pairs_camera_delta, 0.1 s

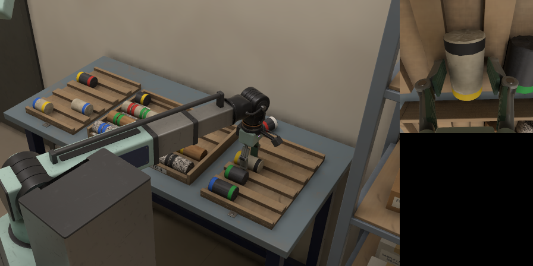R 160 88 1665, -1 80 60, -56 49 -67, 57. Base. Camera 1082, 1 -80 -60

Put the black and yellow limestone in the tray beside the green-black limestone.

position x=+0 y=+0 z=+0 grip=-20 | base forward=+0 left=+0 turn_left=+0.0
